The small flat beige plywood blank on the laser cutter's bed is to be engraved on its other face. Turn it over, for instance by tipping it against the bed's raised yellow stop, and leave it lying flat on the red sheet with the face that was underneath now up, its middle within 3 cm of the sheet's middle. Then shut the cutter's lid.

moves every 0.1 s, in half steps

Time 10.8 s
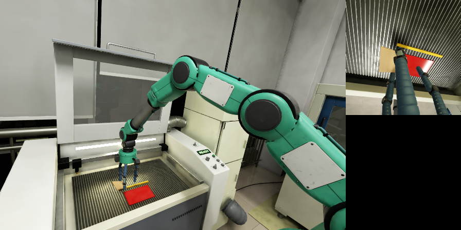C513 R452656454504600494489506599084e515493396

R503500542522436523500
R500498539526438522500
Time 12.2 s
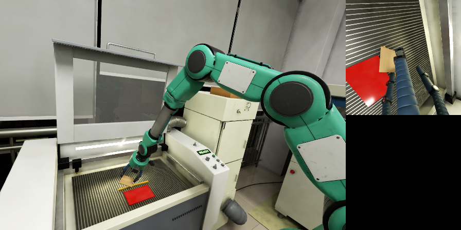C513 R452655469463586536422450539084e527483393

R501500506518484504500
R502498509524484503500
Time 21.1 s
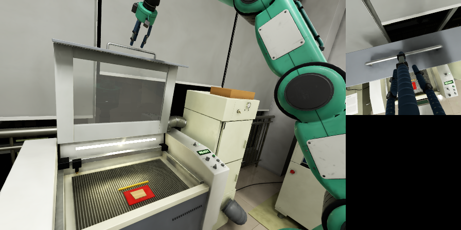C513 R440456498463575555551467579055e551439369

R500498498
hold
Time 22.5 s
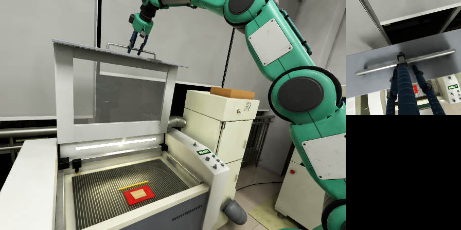C513 R435466506462574555551467579055e547444374

hold
R500498500500500500460
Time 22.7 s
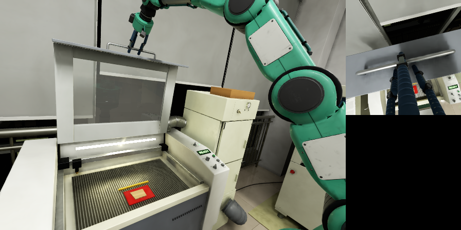C513 R435465506462574556551467579055e547444374

R500500502500500500460
R500500500500500500460
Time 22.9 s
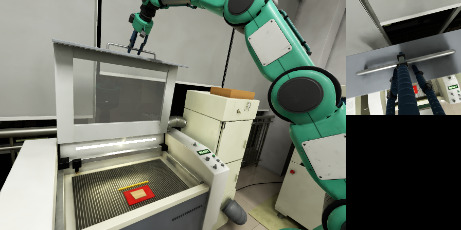C513 R435466506462574555551467579055e547444375

hold
hold
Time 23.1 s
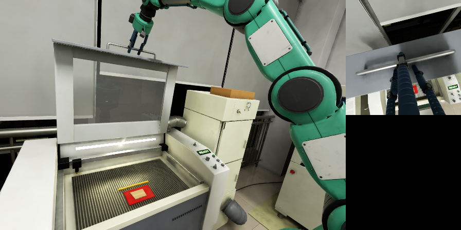C513 R435466506462574555551467579049e547444374

R500498500500500500464
hold
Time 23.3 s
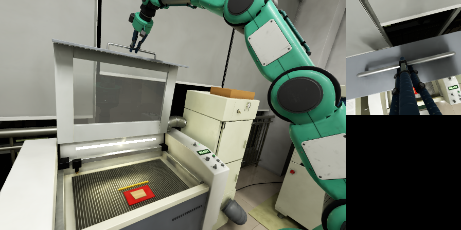C513 R434465506462574556551466579022e547444375

hold
R503504495
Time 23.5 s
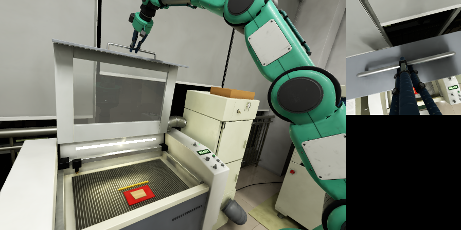C513 R434465506462574556551466579022e547444374

R512508482
R524514462500500500500
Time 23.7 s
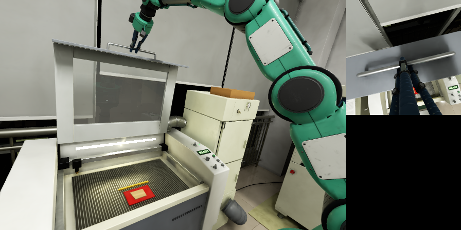C513 R435465505462573556551466579022e548443373

R542522439500500500500
R551530425
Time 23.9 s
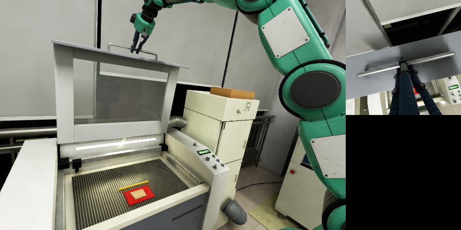C513 R438467500461572557552465578022e554436366

R557536416498500498500
R562542409498500498500
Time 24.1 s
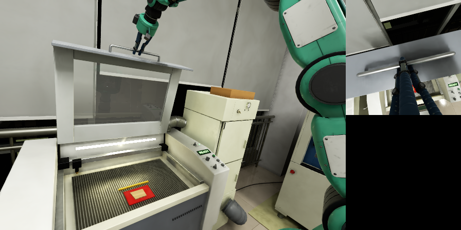C513 R444469492460571558552465578022e561430357

R565550407
R562554409497500497500
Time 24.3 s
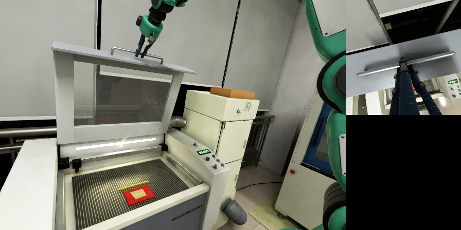C513 R450474482460570559552464578023e570425348

R560558413497500497500
R559562414497500497500
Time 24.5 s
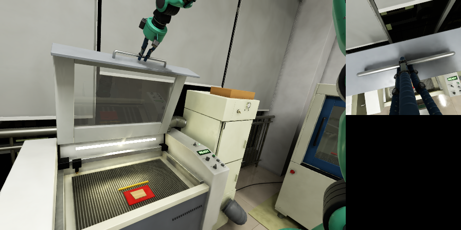C513 R456478473459569560552464577023e577421340

R559566416497500497500
R556570418497500497500
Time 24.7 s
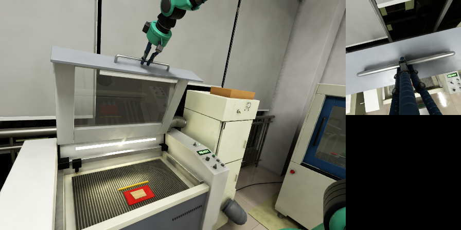C513 R462484465459568560552464577023e584419332

R556574420497502497500
R553578423497502497500
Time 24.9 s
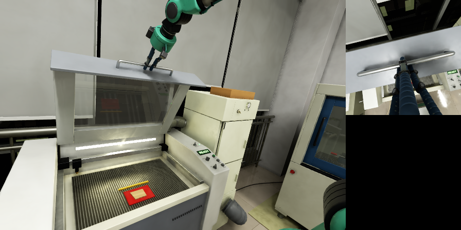C513 R468490457458567561553463577023e590417326

R553582425497500497500
R552586427497500497500
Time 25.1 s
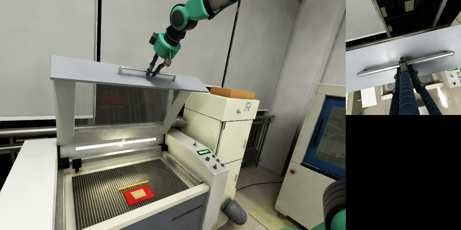C513 R473497449458567561553463576023e596417320

R550590431497500497500
R549592435497500497500
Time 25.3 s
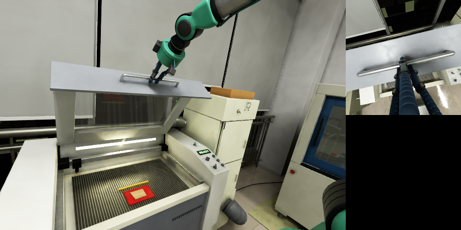C513 R478505441457566562553463576022e601417316

R546594436497502497500
R546598438498502498500
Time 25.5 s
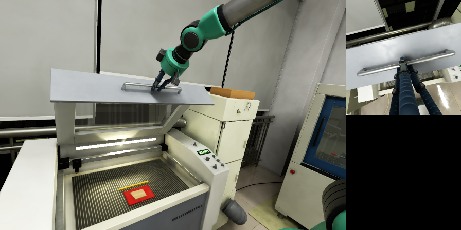C513 R483514435457565562553463576022e605418312

R543600442
R540602445497500497500
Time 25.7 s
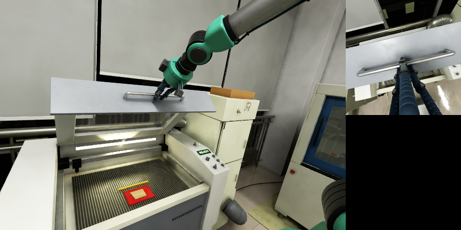C513 R487523428457565563553462576022e608420309

R537602451498500498500
R537602453
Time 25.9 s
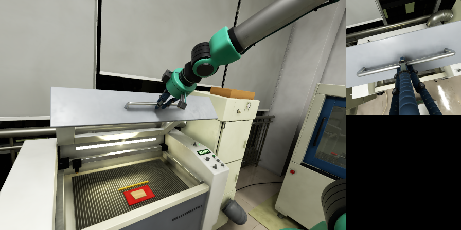C513 R490532423456564563553462575022e611423307

R534606456498502498500
R533608458498502498500
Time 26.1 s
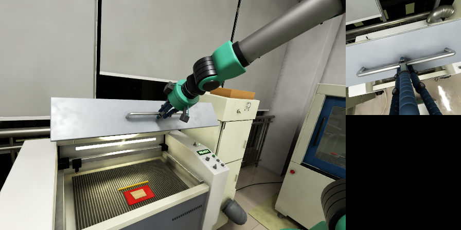C513 R494542418456563564554461575022e614429305

R531612460498500498500
R530612464498500498500
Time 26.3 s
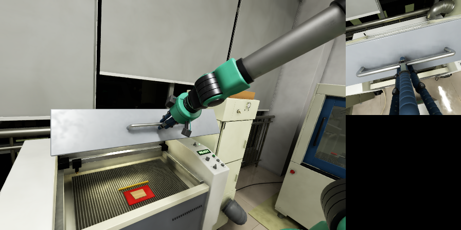C513 R497552414456562565554461574022e617437303

R527612467
R525614471498500500500
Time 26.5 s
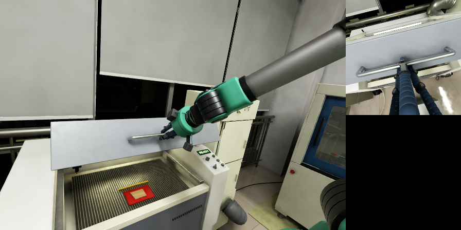C513 R499563410456562565554461574022e619446302

R522616472498500500500
R522620474
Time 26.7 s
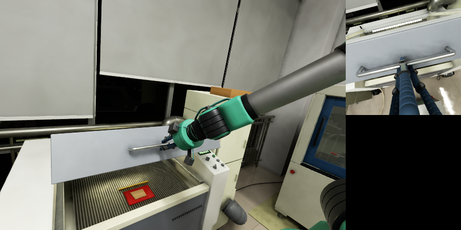C513 R501574407455561566554460574022e622456301

R519622477498502498500
R516616483500500498500
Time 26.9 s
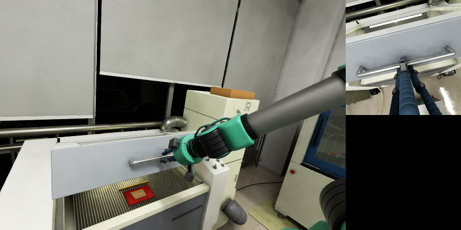C513 R503586404455560566555460573022e624466300

R515616487500500500500
R512616490
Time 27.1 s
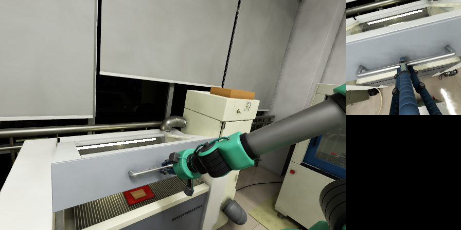C513 R504596403454558567555460573022e623474301

R512624492
R509616496498502498500
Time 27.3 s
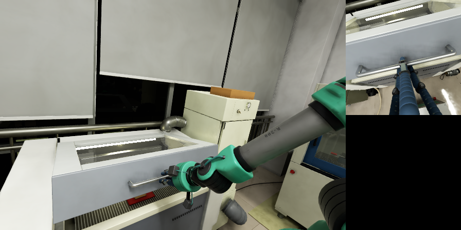C513 R505608401453558567555460573022e613471307

R506612499
R503616503
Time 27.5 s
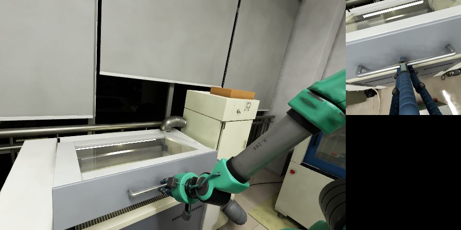C513 R505619401453557568556459572022e601471314

R503606505498500498500
R501598506
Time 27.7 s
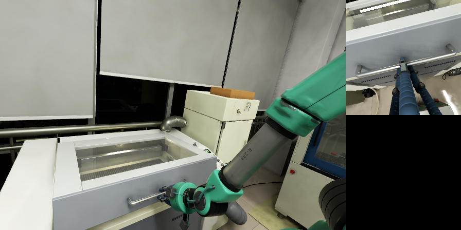C513 R505629401453557568555459573022e589472322

R500582508
R501556506498502498500
